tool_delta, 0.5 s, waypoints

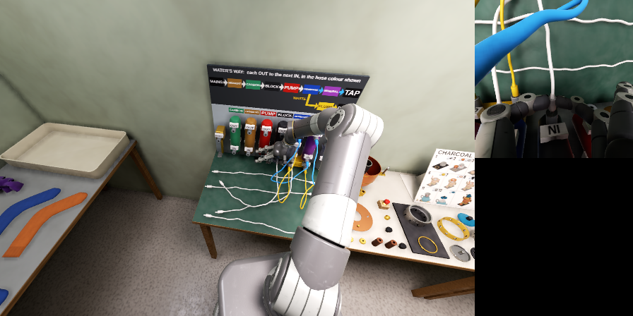R 225 833 714, -15 98 13, -97 -18 19, 7, tips 0 -18 157, 30 116 164, 0 12 160, -30 126 155. Base. Head -8 48. Camera 1712, 0 74 67, 100 0 0

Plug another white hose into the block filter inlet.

R491500499500500500493t500508496i500500500m500487492r500500500 B500500500
